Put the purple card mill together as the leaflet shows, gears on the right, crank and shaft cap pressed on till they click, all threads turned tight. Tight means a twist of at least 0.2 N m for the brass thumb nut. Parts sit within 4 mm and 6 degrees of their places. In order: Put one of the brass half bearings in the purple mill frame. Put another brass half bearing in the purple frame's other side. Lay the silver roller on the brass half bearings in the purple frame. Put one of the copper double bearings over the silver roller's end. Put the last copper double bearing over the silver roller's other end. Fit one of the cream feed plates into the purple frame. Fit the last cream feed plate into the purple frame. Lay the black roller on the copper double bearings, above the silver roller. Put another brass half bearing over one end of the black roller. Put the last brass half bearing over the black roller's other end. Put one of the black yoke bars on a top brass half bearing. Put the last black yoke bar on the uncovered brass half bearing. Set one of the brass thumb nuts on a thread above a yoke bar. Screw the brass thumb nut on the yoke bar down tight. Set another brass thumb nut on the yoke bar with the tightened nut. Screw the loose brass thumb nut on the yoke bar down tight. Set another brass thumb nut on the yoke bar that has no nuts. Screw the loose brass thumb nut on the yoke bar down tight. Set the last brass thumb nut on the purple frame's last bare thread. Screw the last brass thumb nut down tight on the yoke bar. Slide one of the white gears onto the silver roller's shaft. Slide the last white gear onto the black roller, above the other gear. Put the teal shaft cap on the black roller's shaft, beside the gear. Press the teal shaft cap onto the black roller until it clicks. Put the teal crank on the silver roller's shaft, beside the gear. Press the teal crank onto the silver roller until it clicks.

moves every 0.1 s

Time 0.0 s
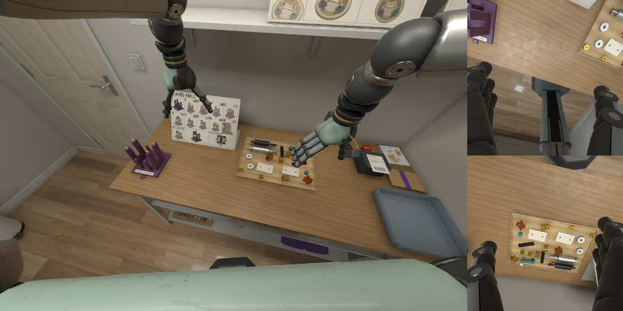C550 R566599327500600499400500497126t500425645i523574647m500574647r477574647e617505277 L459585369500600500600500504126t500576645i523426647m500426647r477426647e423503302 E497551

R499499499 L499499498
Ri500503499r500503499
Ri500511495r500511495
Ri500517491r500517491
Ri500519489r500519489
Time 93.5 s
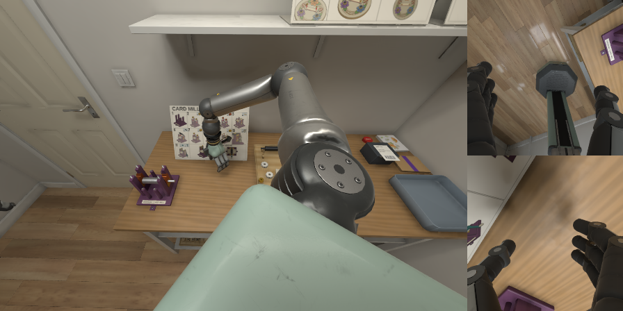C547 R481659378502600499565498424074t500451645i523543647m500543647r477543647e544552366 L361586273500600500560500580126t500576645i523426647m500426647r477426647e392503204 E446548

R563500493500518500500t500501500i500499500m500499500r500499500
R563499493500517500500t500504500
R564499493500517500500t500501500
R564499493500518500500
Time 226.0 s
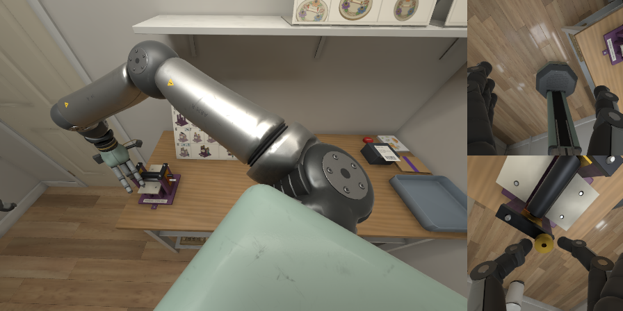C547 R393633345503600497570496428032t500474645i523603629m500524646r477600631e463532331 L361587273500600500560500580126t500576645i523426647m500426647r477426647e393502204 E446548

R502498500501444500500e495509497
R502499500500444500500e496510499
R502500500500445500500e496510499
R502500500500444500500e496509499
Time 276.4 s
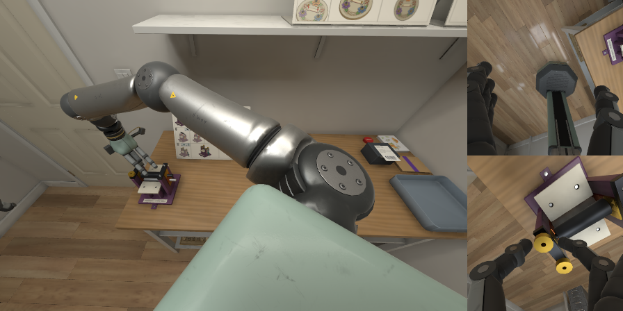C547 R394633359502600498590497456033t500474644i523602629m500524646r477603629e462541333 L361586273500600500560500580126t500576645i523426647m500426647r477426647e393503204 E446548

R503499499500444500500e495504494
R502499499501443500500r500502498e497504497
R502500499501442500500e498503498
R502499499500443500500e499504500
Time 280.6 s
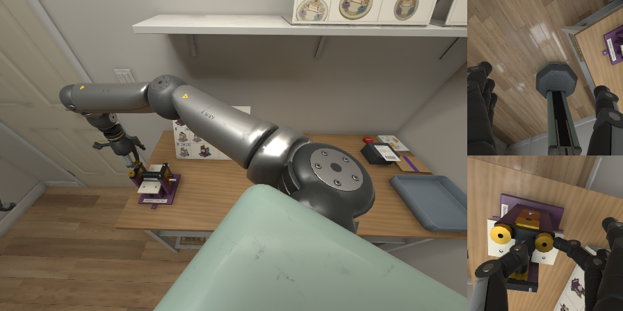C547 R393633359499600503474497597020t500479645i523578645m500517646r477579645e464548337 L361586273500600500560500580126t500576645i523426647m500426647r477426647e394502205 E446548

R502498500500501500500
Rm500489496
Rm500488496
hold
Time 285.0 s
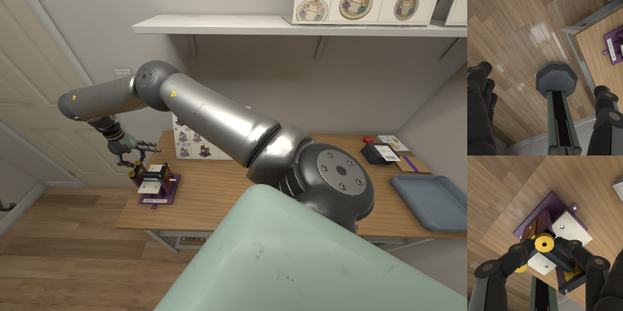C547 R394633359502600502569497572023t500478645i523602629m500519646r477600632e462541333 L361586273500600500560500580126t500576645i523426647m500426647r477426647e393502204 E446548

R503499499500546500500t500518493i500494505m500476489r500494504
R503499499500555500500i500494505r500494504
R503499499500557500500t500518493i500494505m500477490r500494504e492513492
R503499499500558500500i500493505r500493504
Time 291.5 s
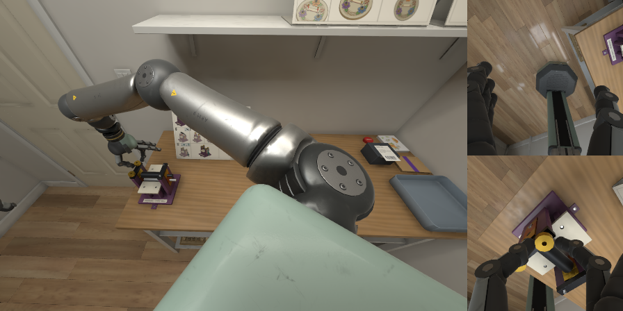C547 R394633359502600503567497574024t500478645i523602629m500520647r477602629e462540333 L361586273500600500560500580126t500576645i523426647m500426647r477426647e393502204 E446548

R502499500500504500500t500514495i500494505m500479492r500495504
R502499500500524500500t500521491m500471486r500494505
R502499500500546500500t500521491i500494505m500472486r500494505
R503499499500556500500t500520492i500494505m500474488r500494505
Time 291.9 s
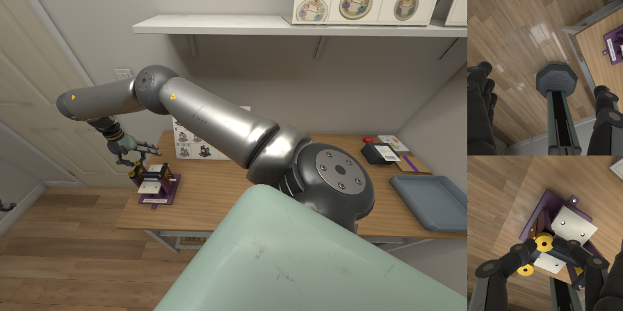C547 R394633359503600501589497546018t500480644i523597634m500516645r477597634e461543332 L361586273500600500560500580126t500576645i523426647m500426647r477426647e393502204 E446548

R503499499500557501500t500518493i500494505m500477490r500493505
R503499499500557501500t500516494i500493505m500478491r500493505e496510495
R503499499500558500500t500515494m500479491r500493504e495504495
R503499499500556500500t500514495m500481492r500493504e496505496
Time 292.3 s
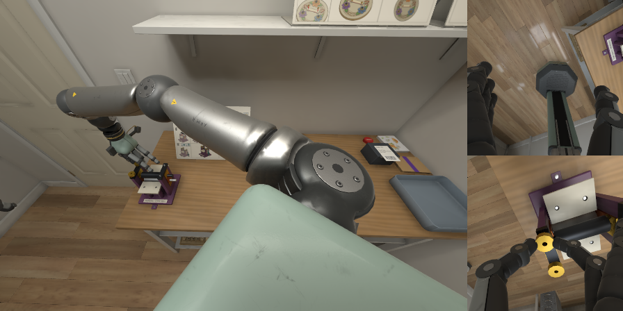C547 R393633359503600499592497461018t500481644i523590640m500517646r477589639e460546331 L361586273500600500560500580126t500576645i523426647m500426647r477426647e393502204 E446548

R503499499500555500500t500512496i500498501m500483493r500493504e496508498
R503499499500555500500i500497501r500493504e498505499
R503499499500555500500t500511496i500497502m500484494r500494503
R503499499500554500500i500496502m500485494
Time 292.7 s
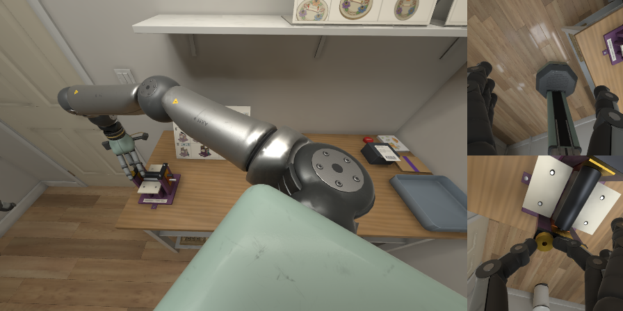C547 R393633359501600497533497406019t500480645i523586641m500517646r477581644e461548332 L361586273500600500560500580126t500576645i523426647m500426647r477426647e394502204 E446548

R503499499500555501500i500495503e503507504
R503499499500556501500t500510497i500498501m500486495r500498501
R503499499500556500500i500498501
R503499499500557500500
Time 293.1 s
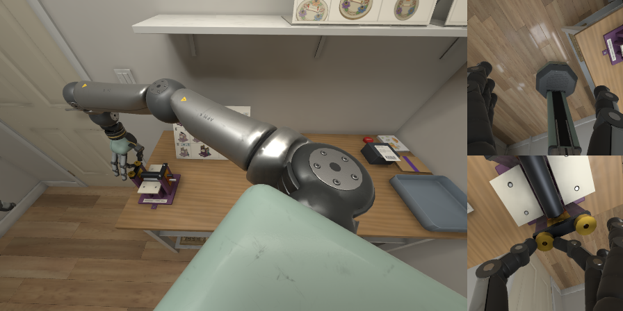C547 R393633359498600497452497412019t500481645i523583643m500517646r477578645e462551335 L361586273500600500560500580126t500576645i523426647m500426647r477426647e393502204 E446548

R503499499500558500500t500509497m500486495e502504504
R503499499500558501500t500509497i500498501m500488496
R502499499500557501500t500508497e500504502
R502499499499557501500m500489496e498501498
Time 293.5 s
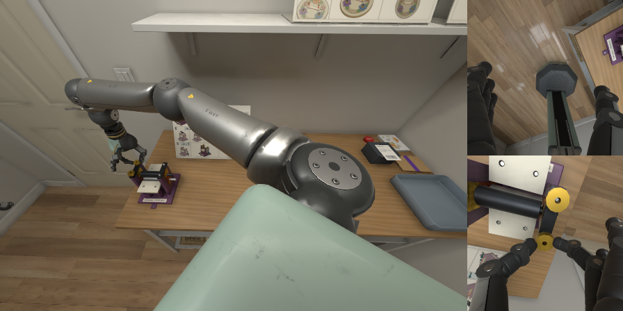C547 R393632359497600500402497481019t500480645i523581644m500517646r477578645e465552338 L361586273500600500560500580126t500576645i523426647m500426647r477426647e394502204 E446548

R502499499499558500500m500490496 Le499501504
R502500499500558500500t500508497e495501495
R502499499500558500500e496494496
R502498499500558501500t500510497m500487496e496491494
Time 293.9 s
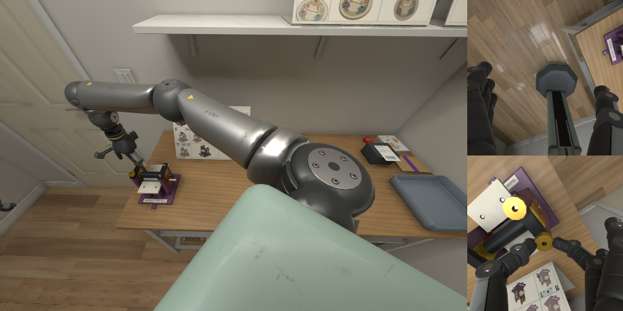C547 R393633359498600502422497563019t500480645i523581644m500517646r477578645e465551338 L361586273500600500560500580126t500576645i523426647m500426647r477426647e394502205 E446548

R502499499500557501500t500512496m500484494e494491492 Le499502504
R502499499500540500500t500513495
R502499499500517500500t500512496m500486495
R502499499t500511496m500487495
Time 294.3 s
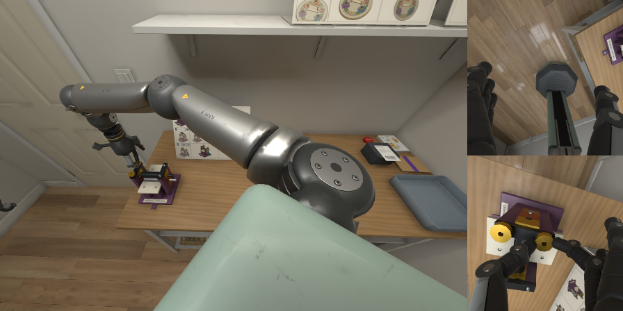C547 R393633359499600503470497595019t500480645i523581644m500516646r477578645e464549337 L361586273500600500560500580126t500576645i523426647m500426647r477426647e393502205 E446548

Rt500510497m500488496
Rt500509497m500489496
Rt500504499m500495499
Rt500500499m500499500
Rt500499500m500501500
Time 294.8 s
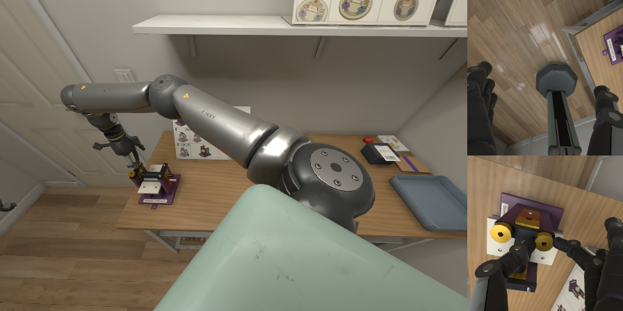C547 R393633359499600503470497595021t500479645i523581644m500517646r477578645e464549337 L361586273500600500560500580126t500576645i523426647m500426647r477426647e393502204 E446548

R502499499500499500500
R502499499500483500500t500499500m500501500e498496497
R502499499500460500500t500498500m500502500
R502499499500446500500t500496500m500504500
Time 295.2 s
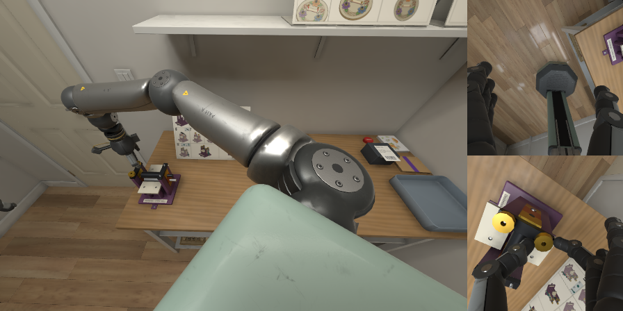C547 R393633359498600502435497576025t500477645i523581644m500519646r477578645e465546338 L361587273500600500560500580126t500576645i523426647m500426647r477426647e393502204 E446548

R502500498500442500500t500496500
R502500498501443500500e500490498
R502500499501443500500t500499500i500508495m500502500r500509495
R502499499500442500500i500513492m500502500r500514492
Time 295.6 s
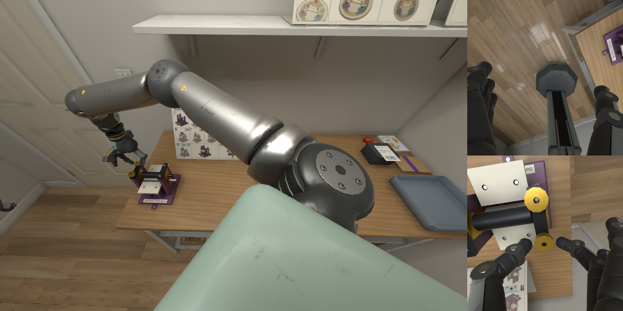C547 R393633359497600500400497500031t500474645i523584642m500522646r477581644e466541338 L361586273500600500560500580126t500576645i523426647m500426647r477426647e393502204 E446548

R502499498500443500500i500517489r500514492e496489492
R502499498500443500500i500513491r500513491
R503498499500445500500i500510492r500512491e495497493
R502499499500446500500r500510492e494504494
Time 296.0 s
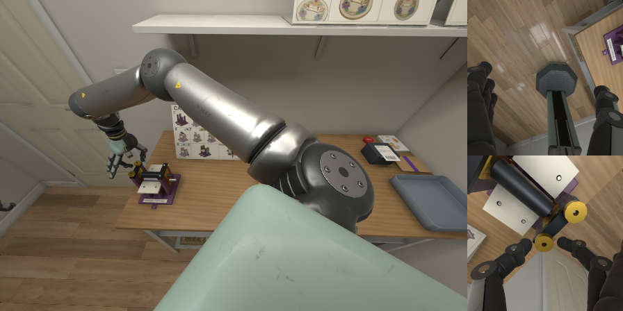C547 R394633359498600498435497424032t500474645i523600632m500523646r477598633e466536336 L361586273500600500560500580126t500576645i523426647m500426647r477426647e393502204 E446548

R502500499500446500500e493507494
R502500499501446500500i500502498e492508493
R502499500501445500500e492509493
R502499499500445500500e491511492
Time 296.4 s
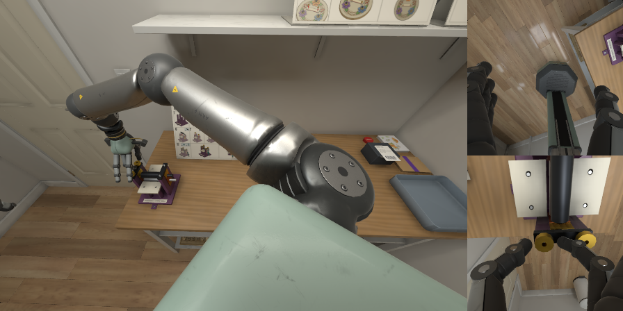C547 R394633359500600497511497401032t500474645i523602629m500524646r477602629e464538334 L361586273500600500560500580126t500576645i523426647m500426647r477426647e393502204 E446548

R503499499500445500500e492511493
R503499499501445500500e492510492
R502500500501444500500e491512491
R502500499500443500500e492510492
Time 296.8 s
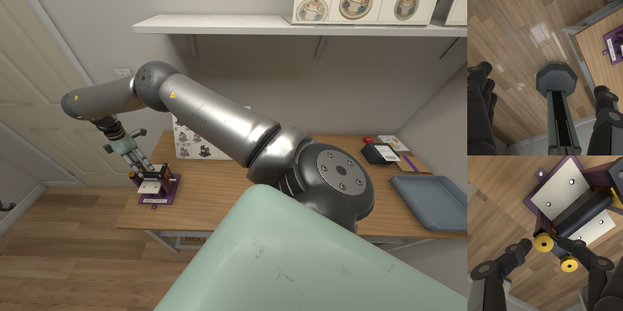C547 R394633359502600498582497443032t500474645i523602629m500524646r477602629e462541333 L361586273500600500560500580126t500576645i523426647m500426647r477426647e393502204 E446548

R503499499500443500500e495506495
R503499500501443500500e495506494
R502499500501443500500e496503495
R502499499500443500500e497504497
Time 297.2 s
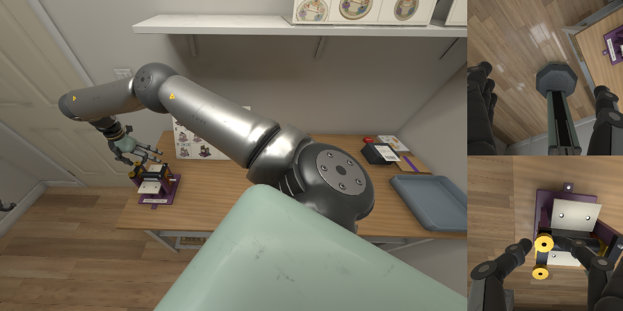C547 R394633359503600501597497526032t500474645i523602629m500524646r477602629e461541332 L361586273500600500560500580126t500576645i523426647m500426647r477426647e393502204 E446548

R502499499500442500500e498503498
R502500499500452500500e498503498
R503499500501474500500
hold
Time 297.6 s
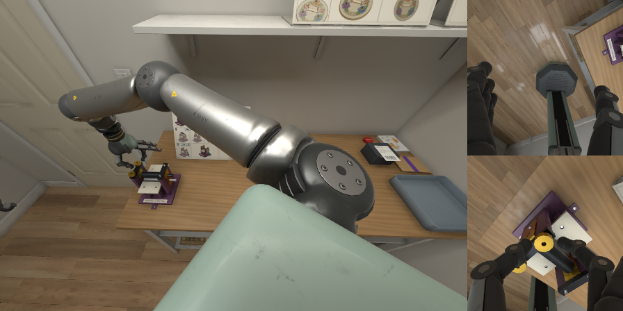C547 R394633359502600503568497573032t500474645i523602629m500524646r477602629e462541333 L361586273500600500560500580126t500576645i523426647m500426647r477426647e393502204 E446548

R502499499
hold
Rt500503500m500498501
Rt500506500m500496501
Rm500495500
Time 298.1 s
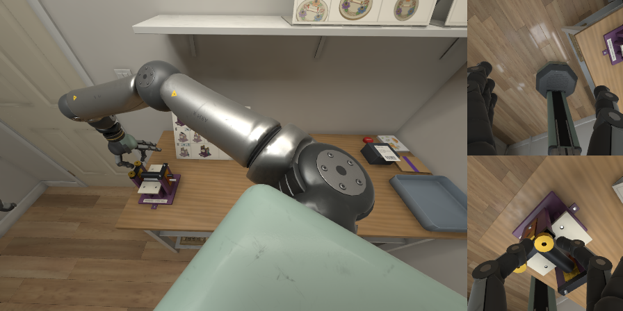C547 R394633359502600503568497573027t500477645i523602629m500521647r477602629e462541333 L361586273500600500560500580126t500576645i523426647m500426647r477426647e393502204 E446548

Rt500503500m500498500
Rt500506498i500499501m500491497r500499501
Rt500512496i500495504m500482493r500496504
R502499499500509500500t500515494i500494505m500478490r500494505
R502499499499531500500i500494505m500480491r500494505
